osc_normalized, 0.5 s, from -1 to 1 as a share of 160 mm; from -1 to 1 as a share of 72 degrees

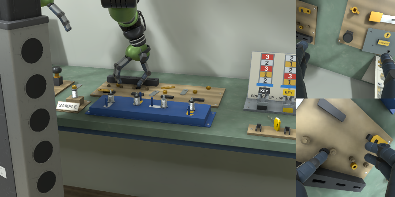R 389 37 29, -29 15 -95, -84 43 32, 66, tips 0 -41 141, 12 41 142, -12 41 142. L 244 297 215, 8 -12 -99, -57 81 -15, 126, tips 0 75 145, 12 -74 147, -12 -74 147. Base. Camera -737 -1037 552, 70 62 -35, 65 -76 -1

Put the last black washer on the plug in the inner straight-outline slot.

[-0.036, -0.067, -0.004, 0.000, 0.000, 0.000, -0.05, 0.000, 0.000, 0.000, 0.000, 0.000, 0.000, 0.000, 0.000, 0.000, 0.000, 0.000, 0.000, 0.000, 0.000, 0.000, -1.00, 0.000, 0.000, 0.000, 0.000, 0.000, 0.000, 0.000, 0.000, 0.000, 0.000, 0.000, 0.000]
